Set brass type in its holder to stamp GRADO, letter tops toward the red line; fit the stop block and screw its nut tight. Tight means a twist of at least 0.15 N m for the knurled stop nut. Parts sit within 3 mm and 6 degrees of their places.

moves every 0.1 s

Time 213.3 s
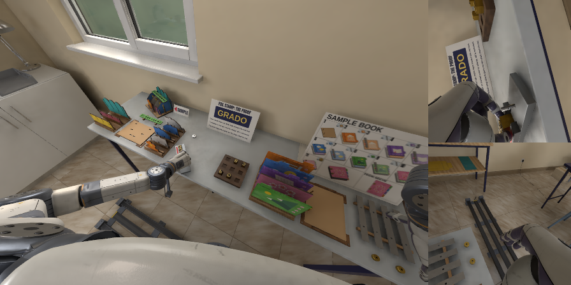C550 R623608258533592521527512404096t515488623i521606624m504606625r487607622l472604602e630513218 L458660356475557578405500469010t515471624i515436625m506455563r490459556l478459551e380599275 E510550

R523505452498508499500e478468474 L499496501i500492500m500501505r500501503l500501504
R524506450497508499500 L500487500m500501504r500501507l500501503
R525507450497508500500 L500477499t501503500i500496500m500501507l501502504
R525506450497508500500 L494471494499500500500m500500506l501501503
R524506452497508500500 L483473487498501499500i500499500m500500506r500500502l501501504
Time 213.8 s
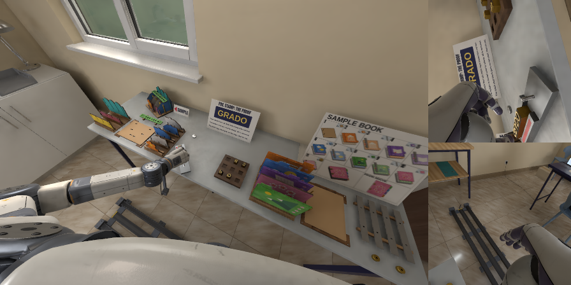C550 R638612228537592512511508401096t515488623i521606624m504606625r487607622l472604602e619499207 L455649354475557578405500469021t515478624i515427625m506457572r490460563l479461557e376594275 E510550

R523506452497508500500 L472480480497502499500t500501500r500500502l500500502
R524506451497508499500 L463487474495502499500r500500502l500500502
R524506451498507499500 L459491471495502498500
R525506452498507500500 L459492470495503498500
R525506451497508500500 L459492470495503499500
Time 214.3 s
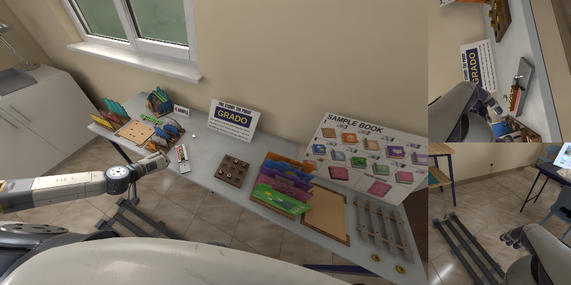C550 R651616201538592503498504400096t515488623i521606624m504606625r487607622l472604602e615496203 L435643339480565574403501474021t515478624i515427625m506457574r490460566l478461560e364568264 E510550

R524506451497508500500 L459492470495503499500
R523506454497507500500 L461493472495502499500
R522506457497507500500 L463494474495502499500
R517505466498506500500 L471495480496501499500e502466489
R512503476499504500500 L479497486497501499500
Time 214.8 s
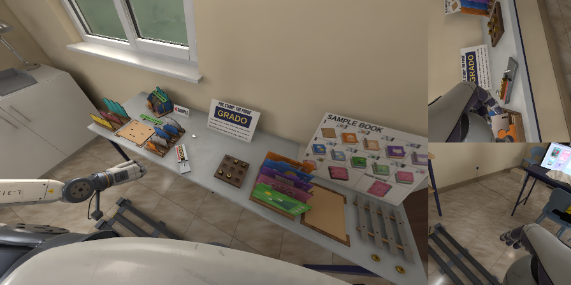C550 R662619179538592495486501401096t515488623i521606624m504606625r487607622l472604602e617499201 L417640326484570569403500478021t515478624i515427625m506457574r490460566l478461560e362539259 E510550

R506501488 L489499493
L496500498
R500500501
hold
hold
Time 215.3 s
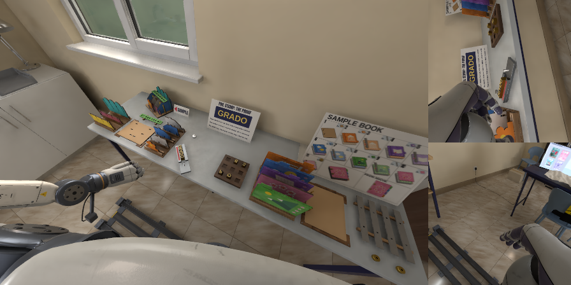C550 R663619177538592494485500401096t515488623i521606624m504606625r487607622l472604602e618500201 L415639325485571569402500478021t515478624i515427625m506457574r490460566l478461560e362536257 E510550

R500502500 L500501500
R500504500e500504501 L500504500e500504500
R500507500e500508500 L500508500e500508500
R500510500e499511500 L500511500e500511500
R500514500e500514500 L500514500e500514500
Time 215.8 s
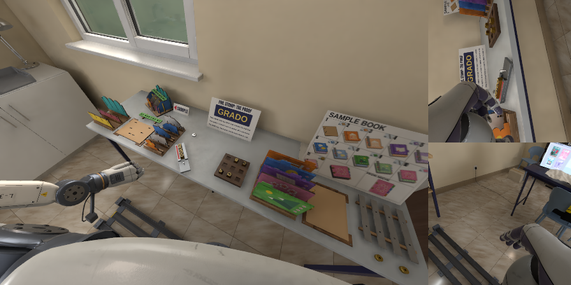C550 R663619177538592494485500401096t515488623i521606624m504606625r487607622l472604602e618499201 L415640325485571569402500478021t515478624i515427625m506457574r490460566l478461560e362536258 E510550

R500517500e500517500 L500517500e500517500
R500520500e501520500 L500519500e500520500
R500523500e502522500 L500523500e500523501
R500524500e502523500 L500524500e499524501
R500522500e501522500 L500522500e500522501
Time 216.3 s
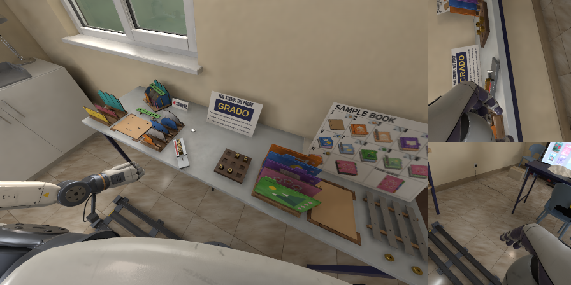C550 R663621177538592494485500401096t515488623i521606624m504606625r487607622l472604602e619500201 L415641325485571569402500478021t515478624i515427625m506457574r490460566l478461560e362537258 E510550

R500521500e500521500 L500521500e500521500
R500522500e500522500 L500522500e500522500
R500521500e500521500 L500521500e500521500
R500520500e500520500 L500520500e500520500
R500520500e500520500 L500520500e500520500
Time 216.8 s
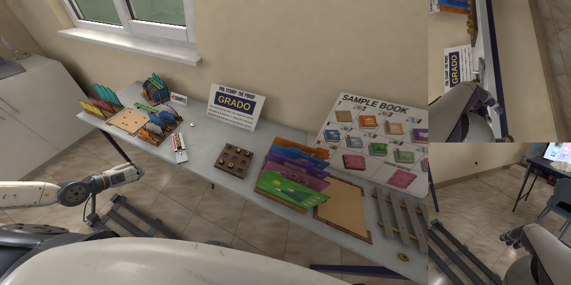C550 R663621177538592494485500401096t515488623i521606624m504606625r487607622l472604602e619500201 L415641325485571569402500478021t515478624i515427625m506457574r490460566l478461560e362537258 E510550

R500521500e501521500 L500522500e500522500
R500520500e500520500 L500520500e500520500
R500519500e499519500 L500518500e500518500
R500520500e500520500 L500520500e500520500
R500520501e500520500 L500521500e500521500
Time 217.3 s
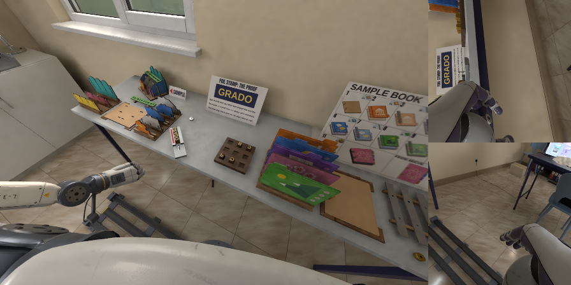C550 R663621177538592494485500401096t515488623i521606624m504606625r487607622l472604602e619500201 L415641325485571569402500478021t515478624i515427625m506457574r490460566l478461560e362537258 E510550

R500520500e500520500 L500520500e500520500
R499519500e500519500 L500519500e500519500
R500518500e499518500 L500517500e500518500
R500520500e500520500 L500520500e500520500
R500520500e500520500 L500520500e500520500
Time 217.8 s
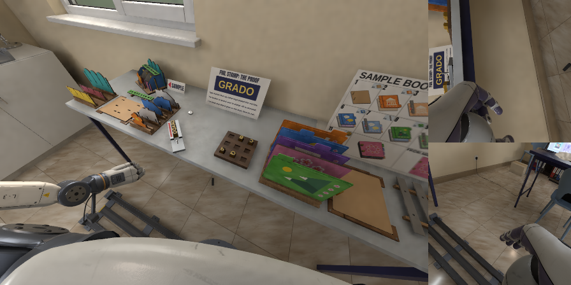C550 R663621177538592494485500401096t515488623i521606624m504606625r487607622l472604602e619500201 L415641325485571569402500478021t515478624i515427625m506457574r490460566l478461560e362537258 E510550

R500520500e500521500 L500521500e500521500
R500519500e500520500 L500519500e500520500
R500519500e500519500 L500519500e500519500
R500520500e500520500 L500520500e500520500
R500520500e500520500 L500519500e500519500
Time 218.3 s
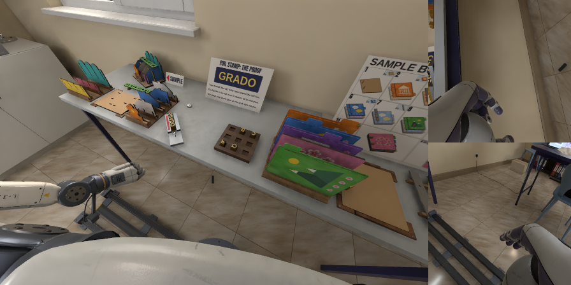C550 R663621177538592494485500401096t515488623i521606624m504606625r487607622l472604602e619502201 L415641325485571569402500478021t515478624i515427625m506457574r490460566l478461560e362538258 E510550

R500519500e500519500 L500519500e500519500
R500519500e500519500 L500519500e500519500
R500519500e500519500 L500519500e500519500
R500518500e499519500 L500518500e500518500
R500519500e499520500 L500519500e500519500
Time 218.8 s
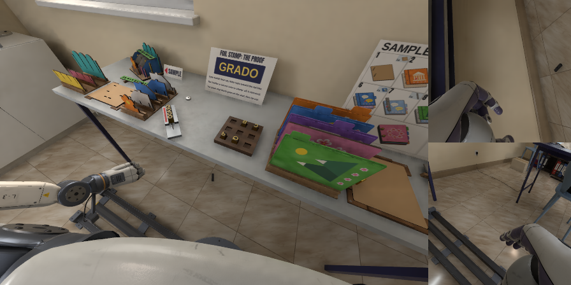C550 R663621177538592494485500401096t515488623i521606624m504606625r487607622l472604602e619500201 L415641325485571569402500478021t515478624i515427625m506457574r490460566l478461560e362537258 E510550

R500520500e500520500 L500520500e500520500
R500520500e501520500 L500521500e500521500
R500521500e501521500 L500521500e500521500
R500520500e500520500 L500519500e500519500
R500520500e500520500 L500519500e500519500
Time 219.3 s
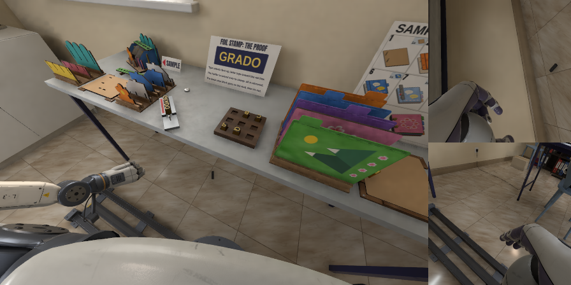C550 R663621177538592494485500401096t515488623i521606624m504606625r487607622l472604602e619500201 L415641325485571569402500478021t515478624i515427625m506457574r490460566l478461560e362537258 E510550

R500520500e500520500 L500520500e500520500
R500519500e500520500 L500520500e500520500
R500519500e500520500 L500520500e500520500
R500519500e500519500 L500519500e500519500
R500519500e500519500 L500518500e500518500
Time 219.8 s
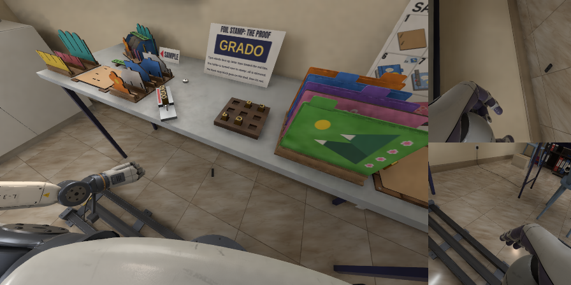C550 R663621177538592494485500401096t515488623i521606624m504606625r487607622l472604602e619501201 L415641325485571569402500478021t515478624i515427625m506457574r490460566l478461560e362537258 E510550

R500518500e499518500 L500518500e500518500
R500516500e498517500 L500516500e501516499
R500513500e496515500 L500513500e501513499
R500509500e497510500 L500509500e501510499
R500506500e499507500 L500507500
